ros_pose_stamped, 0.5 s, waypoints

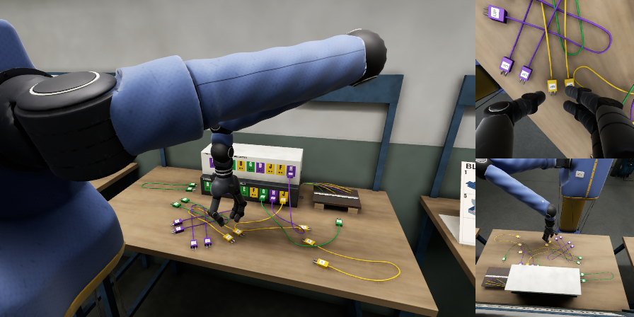R 547 -285 93, 0 -5 -100, 79 -61 3, 33, tips 0 -28 177, 15 27 178, -15 27 178. Base. Camera -222 -562 667, 88 27 -38, 29 -96 -2
pose: {position: {x: 0.5469, y: -0.2851, z: 0.0935}, orientation: {x: 0.898, y: 0.439, z: -0.012, w: 0.021}}
gripper: {position: 0.0331}
thumb: {thumb_x: 0.0000, thumb_y: -0.0285, thumb_z: 0.1766}
index: {index_x: 0.0152, index_y: 0.0271, index_z: 0.1782}
middle: {middle_x: -0.0152, middle_y: 0.0272, middle_z: 0.1779}
base: {forward: 0.0000, left: 0.0000, turn_left: 0.000}

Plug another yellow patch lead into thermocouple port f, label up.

pose: {position: {x: 0.5404, y: -0.2827, z: 0.0655}, orientation: {x: 0.887, y: 0.461, z: -0.007, w: 0.018}}
thumb: {thumb_x: 0.0000, thumb_y: -0.0289, thumb_z: 0.1765}
index: {index_x: 0.0152, index_y: 0.0275, index_z: 0.1781}
middle: {middle_x: -0.0152, middle_y: 0.0273, middle_z: 0.1778}
base: {forward: 0.0001, left: 0.0000, turn_left: 0.000}
